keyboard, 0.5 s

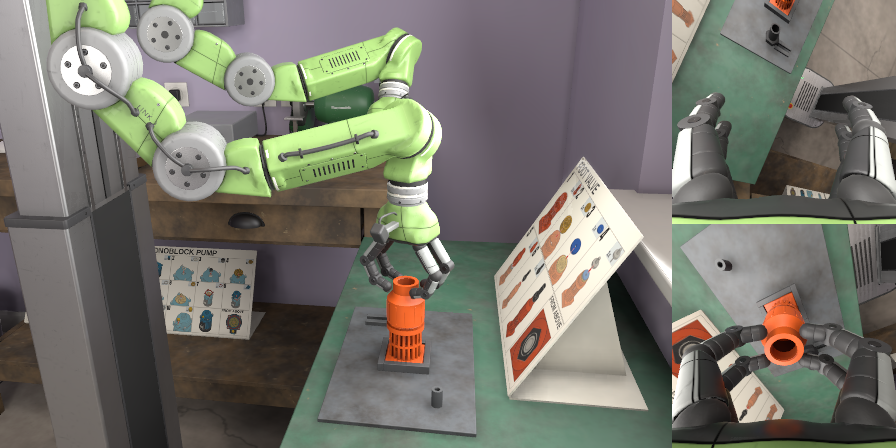R 96 434 871, 0 100 0, -83 0 56, 31, tips 18 -24 131, 18 23 131, -18 23 131, -18 -23 131. L 84 329 1181, -16 88 -44, -94 -27 -21, 126, tips 18 74 147, 18 -74 147, -18 -74 147, -18 74 147. Base. Camera 564, -1 34 94, 100 3 0

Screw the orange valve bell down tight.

R> q64 x1
